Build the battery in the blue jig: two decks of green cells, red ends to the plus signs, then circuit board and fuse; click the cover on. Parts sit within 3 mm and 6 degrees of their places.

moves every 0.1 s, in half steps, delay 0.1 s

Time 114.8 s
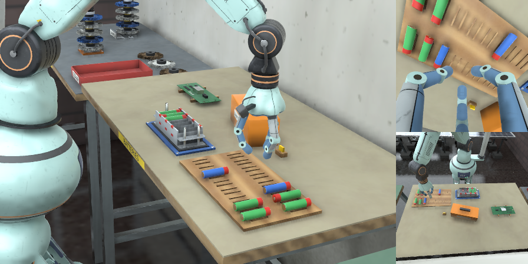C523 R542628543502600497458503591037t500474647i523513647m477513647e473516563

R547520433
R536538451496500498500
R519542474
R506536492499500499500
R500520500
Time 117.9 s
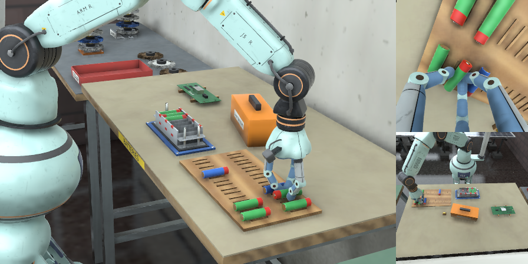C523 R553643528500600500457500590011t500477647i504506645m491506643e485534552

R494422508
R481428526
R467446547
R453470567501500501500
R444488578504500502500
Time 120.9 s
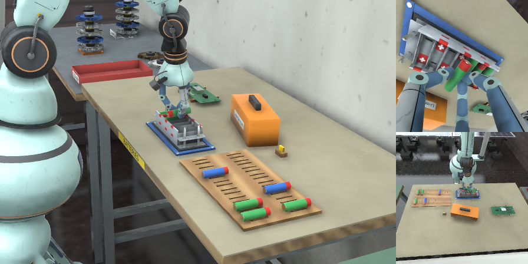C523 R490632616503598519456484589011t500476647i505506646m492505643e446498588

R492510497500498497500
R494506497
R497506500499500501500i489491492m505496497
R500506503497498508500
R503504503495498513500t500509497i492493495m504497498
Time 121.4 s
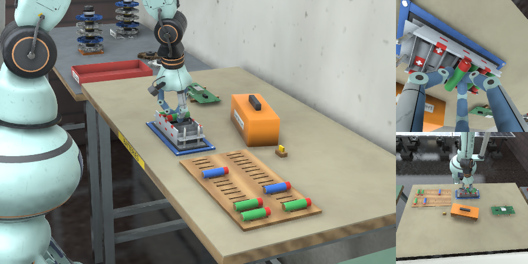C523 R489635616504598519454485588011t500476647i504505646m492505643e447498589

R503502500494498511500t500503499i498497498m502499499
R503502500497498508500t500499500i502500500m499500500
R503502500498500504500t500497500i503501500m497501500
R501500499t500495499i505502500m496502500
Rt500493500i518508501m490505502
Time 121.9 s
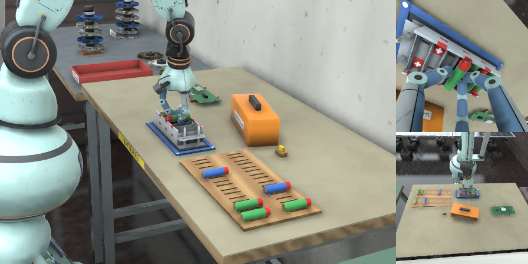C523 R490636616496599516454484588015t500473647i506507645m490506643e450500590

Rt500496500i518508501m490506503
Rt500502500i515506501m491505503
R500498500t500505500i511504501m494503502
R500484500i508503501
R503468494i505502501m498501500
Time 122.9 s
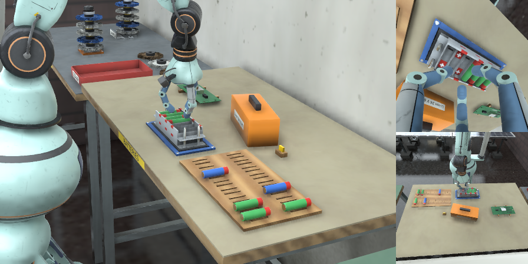C523 R494628606497599516454484588037t500474647i524513646m478513646e446497584

R542502401493500498500
R542502401490502498500
R539502401490502498500
R542500401489502497500
R542500401489502497500
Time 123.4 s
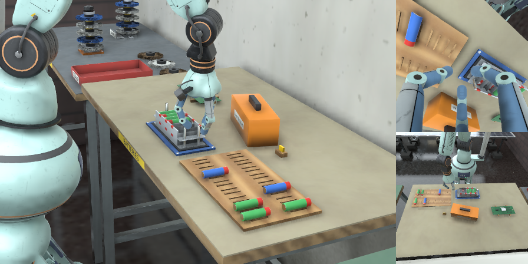C523 R506628576498599511455489589036t500473647i523513646m478513646e452499576

R542502401489502497500
R541502403489502497500
R541500403489502497500
R542502404489502497500
R544502403489502497500
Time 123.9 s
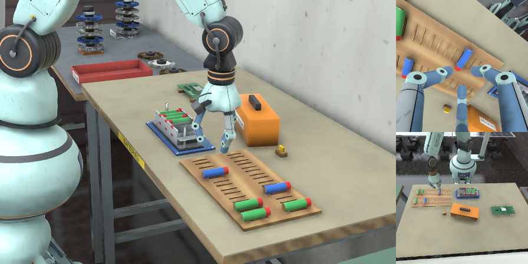C523 R517628549500600502457498590036t500473647i523513646m478513646e458503566

R542502404490502495500
R541502403490502495500
R541506405492500497500
R534522422
R524538443
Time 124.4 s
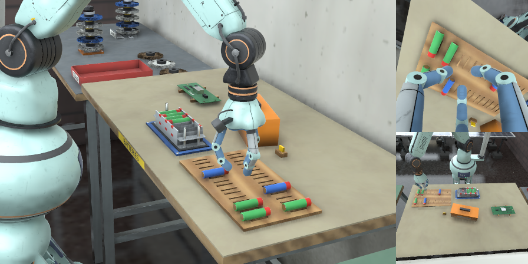C523 R528629523503600495458506590036t500473647i523513646m478513646e466511556

R513542469
R505536490
R500520500
hold
hold
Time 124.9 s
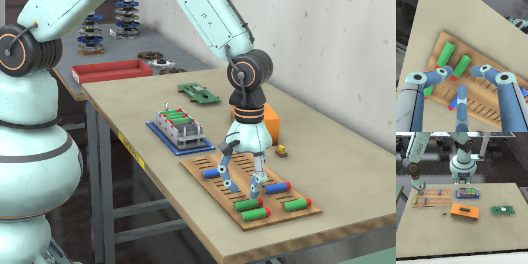C523 R531637517503600495458506590036t500474647i523513646m478513646e472518550

R501502501
R500516503497500500500
R501530504
R501536504
R501534501t500506500i496498500m504498500
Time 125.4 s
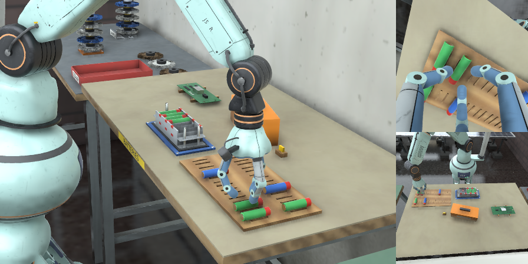C523 R531642518503600493458507590036t500474647i523513646m478513646e473519550

R500524500
Ri496498500
R499502501t500500499i496498500m504498500
Ri496498500m504498500
R498502504t500500499i496498500
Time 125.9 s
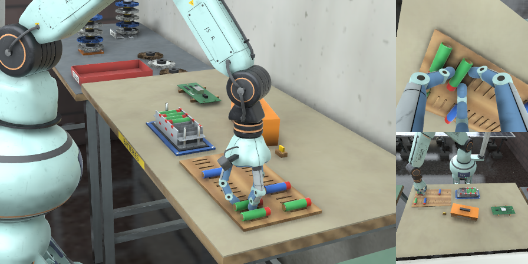C523 R531646518503600493458508590027t500477647i518510647m482510646e475522549

R498500504i496498500m504498500
Rt500501500i496498500m504498500
Rt500501500i496498500m504498500
Rt500501500i496498500m504498500
Ri496498500m504497500
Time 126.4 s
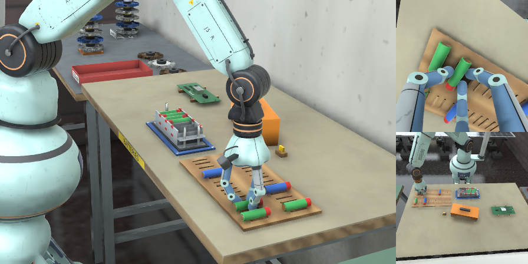C523 R531646518503600493458507590020t500475647i513507647m488508646e475522550

Ri496497500m504497500
Ri495497500m504497500
Ri495497500m505497500
R500502500i494496499m505497499
Rt500503499i497498499m502498499
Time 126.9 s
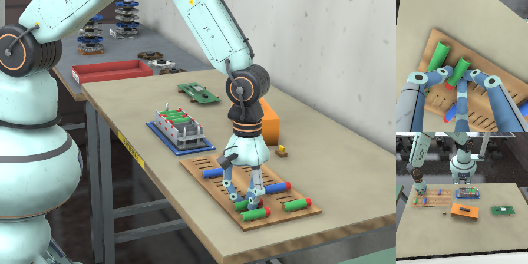C523 R531645518503600493458507590015t500474647i509506648m492506648e475521550

Rt500507497i493495495m506496495
Rt500512496i488493492m511493493
Rt500514495i486491490m514491491
hold
hold
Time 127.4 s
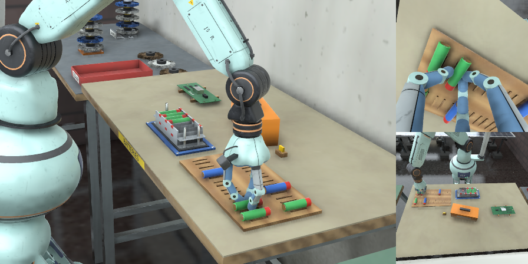C523 R531646518503600493458507590011t500476647i506506647m494506646e475522550

R500484500
R500464500
R500438503
R497420508t500512495
R487426531
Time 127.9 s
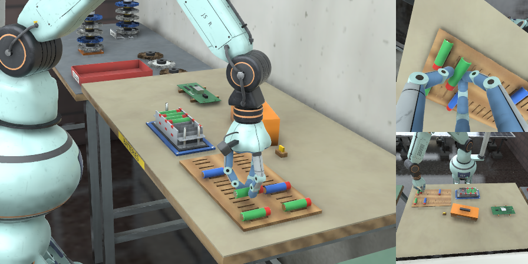C523 R531636519503600493458508590010t500476647i506505646m494505646e472517551

R478446559
R468472581504500502500
R461490593507500502500
R459498595508500500500
R458500596511500500500
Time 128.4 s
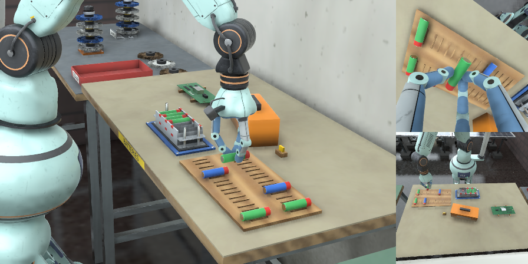C523 R523626538503600496458505591010t500476647i506505646m494505646e462506561

R459500597513500502500
R459500597513500502500
R461500596514500501500
R461500596514500501500
R459498597513500502500
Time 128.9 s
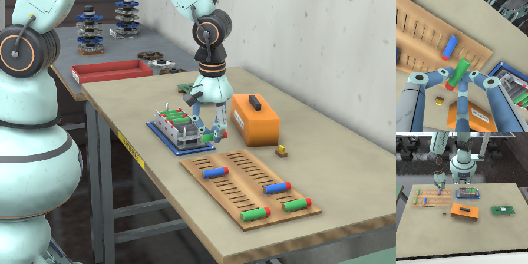C523 R511626565503600507458495591010t500476647i506505646m494505646e454500570

R461498596511500500500
R459500597511500500500
R459500597511500500500
R459500597510500502500
R461500596507500502500
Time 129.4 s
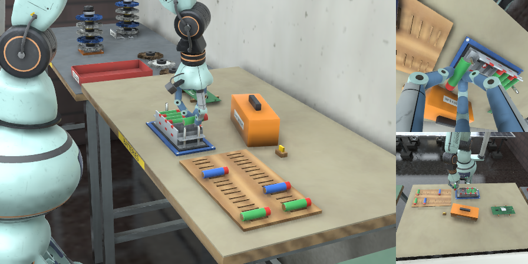C523 R501626589503599515458487590010t500476647i506505646m494505646e446497578

R465504586
R470510574
R481522547
R492528521
R498520504
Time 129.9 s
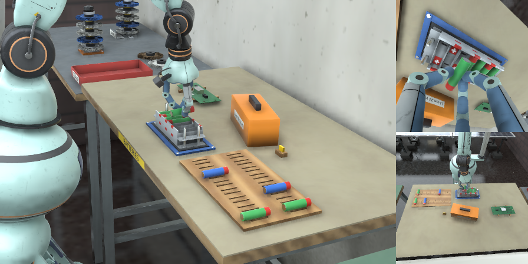C523 R492629610502598518458485589010t500476647i506505646m494505646e444496585

hold
R500500500
hold
hold
R500510503
R500520506499502501500
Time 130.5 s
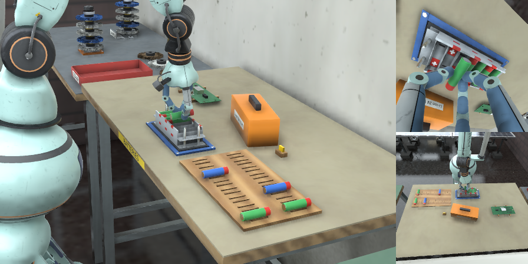C523 R492631610502598518458484589010t500476647i506505646m494505646e446497586

R496516504
R494508500
R494504497
R499506499
R501506501498500507500
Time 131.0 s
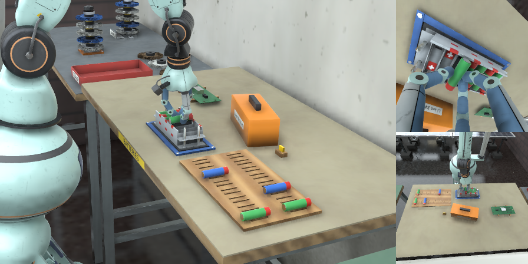C523 R492634611502598518459485590010t500476647i506505646m494505646e448499587

R503506503495498513500t500509497i491493494m509493494
R504504502495498513500t500503499i497498498m503498498
R503502500495498510500t500499500i501501500m499501500
Rt500497500i503502500m497502500
R500502500t500495500i504502500m495502500
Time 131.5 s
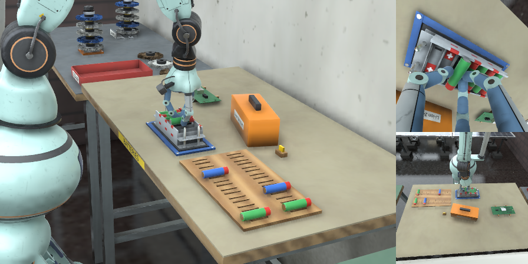C523 R492636611494599515459484590012t500475647i506506646m494506646e452501588

Rt500491499i514507500m485507500
Rt500495499i515507500m485507500
Rt500501499i516507500m484507500
R500496500t500507500i512505500m488505500
R500482500i505502500
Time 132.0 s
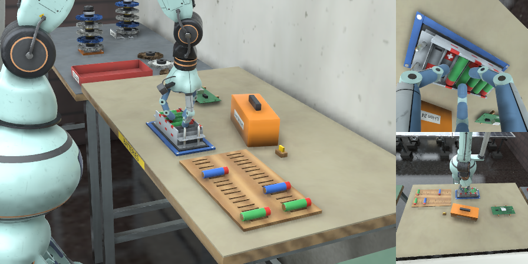C523 R492636611493599514459484590035t500467646i519512646m482512646e453501589

R503468494i499500500m499500500
R511464474t500501500m503499500
R522470450i497499500
R530484426
R536494409500506500500m502499500
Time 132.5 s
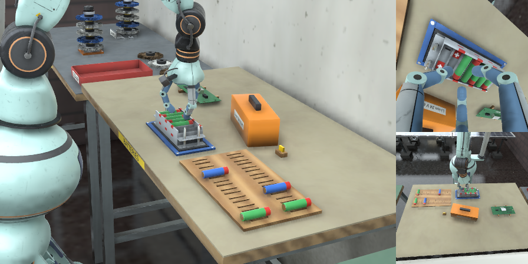C523 R494629607493599514459484590039t500474646i524514646m475514646e448498585

R539500404497530500500
R538500405496554498500
R535500414496568498500
R530502421494574500500
R527502429494576500500
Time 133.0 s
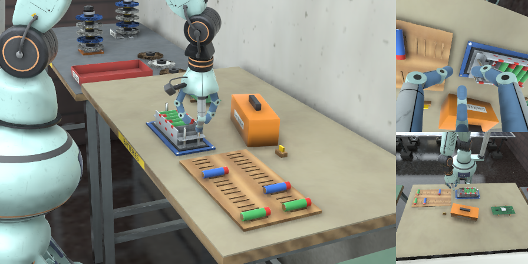C523 R505628581498599515492485599037t500474646i523514646m477513646e451499576

R528500433494578500500
R525500436496576501500
R525500439496576501500
R525500442496576501500
R524500443497576503500
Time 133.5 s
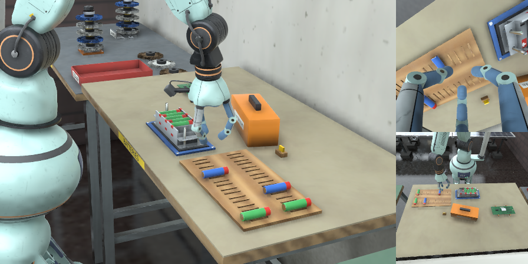C523 R512628562506599509560489579037t500474646i523514646m477513646e454500570

R524500443497576503500
R522500441497576503500
R524502443498576504500
R524500443498576504500
R525500442498576504500
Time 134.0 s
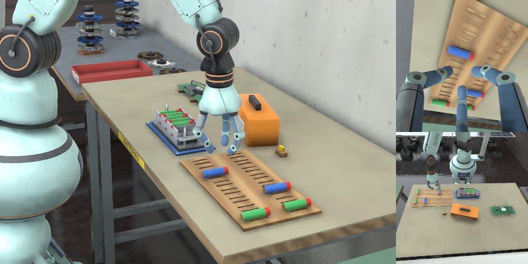C523 R519628546507600502598493520037t500474646i523514646m477513646e458503564

R525500439498578504500
R525502439500576503500
R527502435500576503500
R528500430501576504500
R530500426503574503500
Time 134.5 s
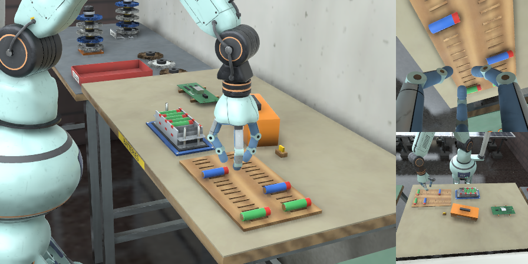C523 R525628529502600498587497450037t500474646i523514646m477513646e465509557

R533502418501574501500
R535506416501568501500
R531522428500540500500
R523538446499514499500
R511542471
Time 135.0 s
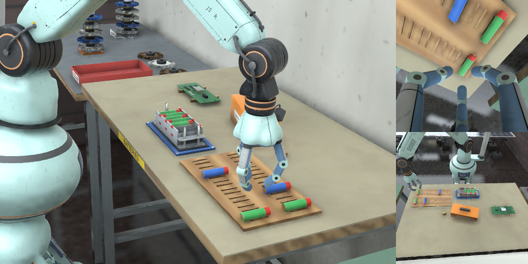C523 R534630508499600500543500410037t500474646i523514646m477513646e472520545

R502536490
R500518500
R501504501
hold
R500500500
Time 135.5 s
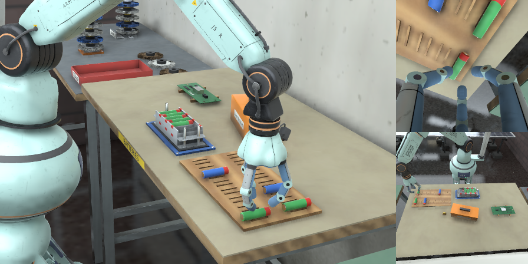C523 R536637504500600499542500409037t500474646i523514646m477513646e475526541

R500504500
R497518503501498501500
R497530506
R500536503
R500534500501500499500t500505500i497498500m503498500
R500522500
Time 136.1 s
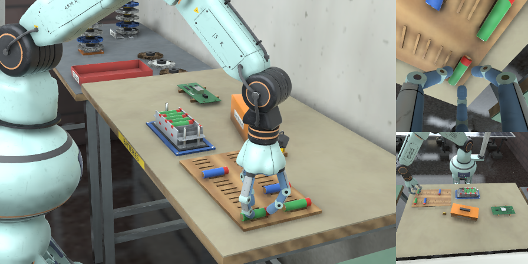C523 R535643505499600500543500410037t500474646i523514646m477513646e477528541

hold
Rt500499500i497498500m503498500
R500500497t500499500i497498501m503498501
R502500496i497498501m503498501
R502500496i496498500m504498500
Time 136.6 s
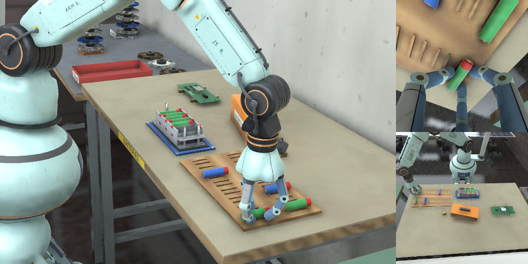C523 R535645505500600501543501410029t500477647i519511646m481511646e478530540

Ri495497500m505497500
Ri495497500m505497500
Ri496497500m504498500
Ri495497500m505497500
Ri495497500m505497500
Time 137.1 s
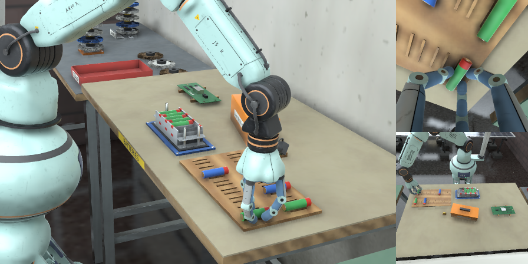C523 R536645504500600501543501410022t500475647i514508647m486508647e478530540

Ri495497500m501499500
Ri494496499
Ri494496499m499500499
Rt500504499i496497498m505497498
Rt500508497i491494494m510494495
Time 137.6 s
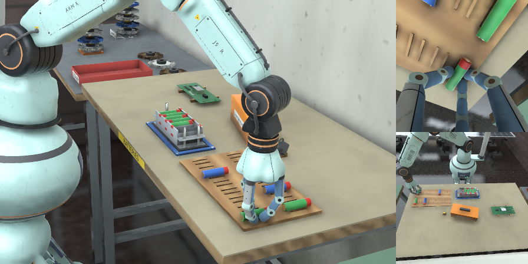C523 R536645504500600501543501410017t500475647i509506648m488507647e478530540

Rt500512495i487491490m515491492
Rt500513495i487490490m513491492
Rt500513495m511491493
Ri489490492m512491492
Rt500512495i490490492
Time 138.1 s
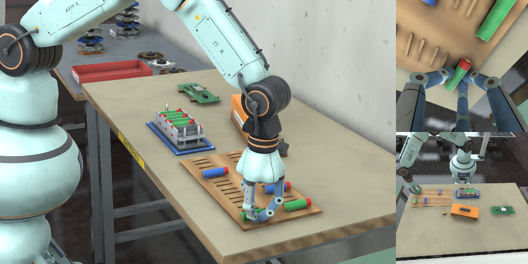C523 R536645504500600501543501410011t500476647i505506646m493506646e478530540

R501496501
R501482501
R500460503
R498434504i488491491
R494418514
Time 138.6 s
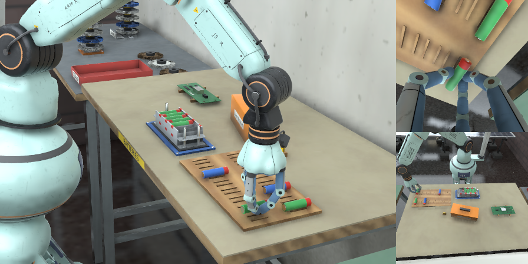C523 R536639505500600501543501410011t500476647i506505646m494506645e477528540

R484430539
R473452565499492501500
R467476582497464500500
R465492586497436500500
R467500579496424501500
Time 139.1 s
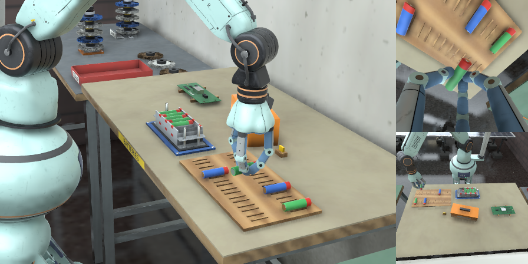C523 R529626520501600499559499419011t500476647i506505646m494505646e468514551

R472500572497422500500
R473498568496422498500
R473498563497422497500
R475500561497422497500
R476500560497420497500
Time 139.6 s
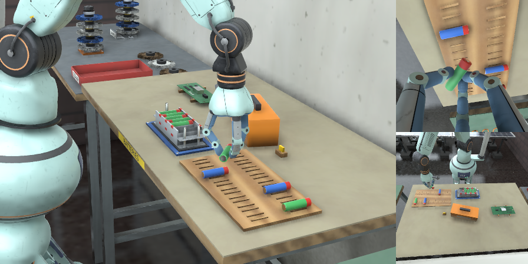C523 R522626539504600496598495480011t500476647i506505646m494505646e461505562

R476500557497422497500
R477498554499422496500
R477498554500422497500
R477500554500422497500
R478500556502422496500
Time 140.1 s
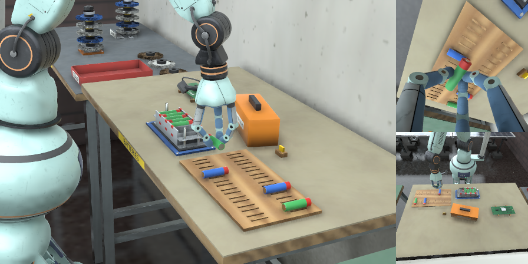C523 R515626554510600499585492552011t500476647i506505646m494505646e454500569

R478500556502422496500
R475498556502422496500
R475500558503420497500
R475500561504420499500
R475500564506422497500
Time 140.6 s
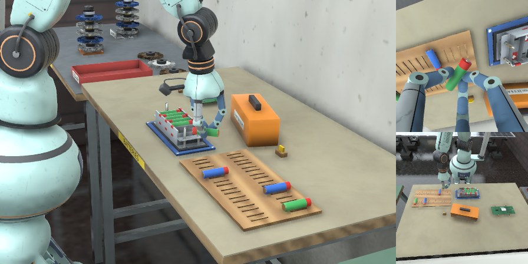C523 R510626569511599508534489593011t500476647i506505646m494505645e449497573

R472500570506422497500
R470498577504424499500
R467498585504440499500
R462500592504458499500
R464506588503478500500
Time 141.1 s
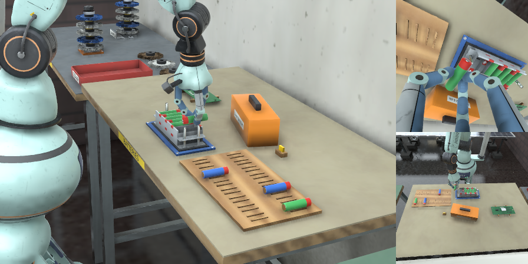C523 R500626592503598518464485592011t500476647i506505646m494505645e446496578

R470510574
R483522546
R494528520500500500500
R498518504
hold
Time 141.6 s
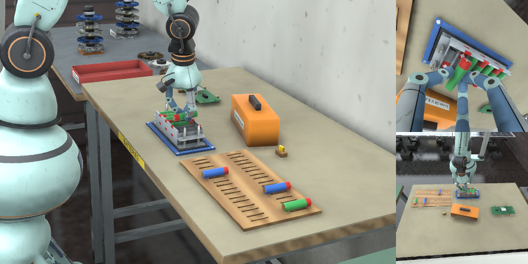C523 R495631605502598518458485589011t500476647i506505646m494505645e447497584

hold
hold
R500502500
R500514503503500497500
R498524504504502496500
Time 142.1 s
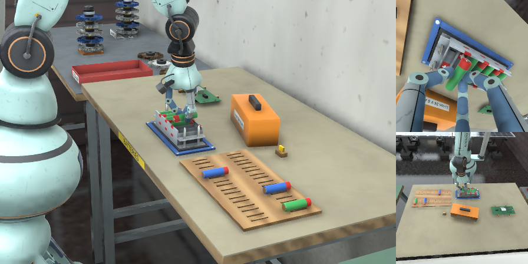C523 R495631606503598518458484589011t500476647i506505646m494505645e447498584

R496520501
R494508497
R494504497
R497506500
R500506503497498506500
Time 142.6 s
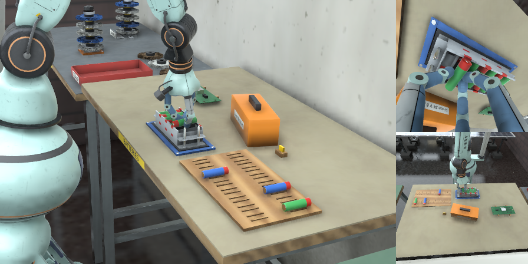C523 R494635606505598520458484589011t500476647i505506646m494505646e449499584

R501504501494498514500t500509497i492493495m509494495
R503504500494498514500t500503499i497498498m503498498
R503504500495498507500t500499500i501501500m499501500
Rt500497500i503502500m497502500
R500502500499500501500t500496500i505502500m496502500
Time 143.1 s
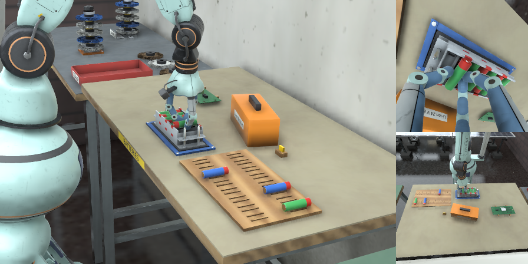C523 R495636606497599516458484589013t500475647i506506646m493506646e453501586

Rt500492499i517508500m486507500
Rt500495500i520509501m484508501
Rt500501500i521509501m483508501
R500498500t500506500i516507501m487506501
R501484501i512505501m491504501
